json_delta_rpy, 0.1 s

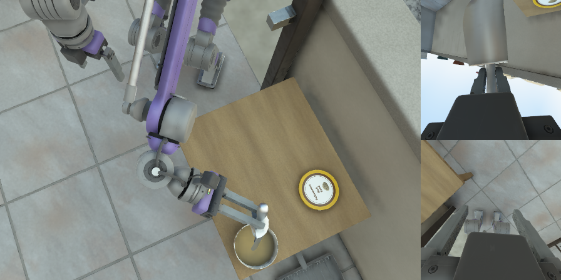R 443 4 312, 0 0 -100, 0 -100 0, 80. L 618 432 276, 4 94 -33, -96 -5 -27, 16. Camera 673 343 975, -24 -9 -97, -35 93 0

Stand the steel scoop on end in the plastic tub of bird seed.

{"left": {"position": {"x": 9.6, "y": 3.3, "z": 0.0}, "rotation": {"roll": 0.5, "pitch": 2.9, "yaw": -2.8}, "grip": 0.01}}
